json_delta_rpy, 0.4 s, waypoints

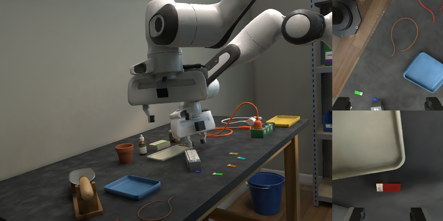R 699 -336 40, -19 9 -98, -41 -91 0, 48. L 553 87 231, -4 10 -99, 90 43 0, 80. Camera 152 728 361, 53 -83 -15, -85 -52 -9

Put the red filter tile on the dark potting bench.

{"right": {"position": {"x": -0.7, "y": -0.9, "z": -12.5}, "grip": 0.50}, "left": {"position": {"x": 0.0, "y": 0.2, "z": -0.1}, "rotation": {"roll": 0.0, "pitch": 0.0, "yaw": 0.1}}}
